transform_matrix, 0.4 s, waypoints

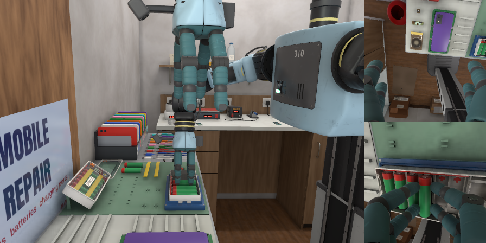R 375 -72 44, 3 27 -96, -7 -96 -27, 14, tips 19 -15 131, 19 15 131, -19 14 132, -19 -16 131. L 402 250 314, 0 0 -100, 0 -100 0, 112, tips 19 66 131, 19 -66 131, -19 -66 131, -19 66 131. Base. Camera 467 617 351, -12 -97 -20, -99 12 1
right matrix: 0.997 -0.074 0.033 0.375 -0.081 -0.959 0.271 -0.072 0.011 -0.273 -0.962 0.044; gripper: 0.014; thumb: 0.019 -0.015 0.131; index: 0.019 0.015 0.131; middle: -0.019 0.014 0.132; ring: -0.019 -0.016 0.131
left matrix: 1.000 0.000 -0.001 0.402 0.000 -1.000 0.001 0.250 -0.001 -0.001 -1.000 0.314; gripper: 0.112; thumb: 0.019 0.066 0.131; index: 0.019 -0.066 0.131; middle: -0.019 -0.066 0.131; ring: -0.019 0.066 0.131
base: 0.000 0.000 0.000

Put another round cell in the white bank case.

right matrix: 0.996 -0.085 -0.004 0.376 -0.085 -0.996 0.012 -0.069 -0.005 -0.011 -1.000 0.054; gripper: 0.000; thumb: 0.019 -0.009 0.129; index: 0.019 0.007 0.128; middle: -0.019 0.005 0.128; ring: -0.019 -0.007 0.128
left matrix: 1.000 0.000 -0.001 0.402 0.000 -1.000 0.000 0.251 -0.001 0.000 -1.000 0.314
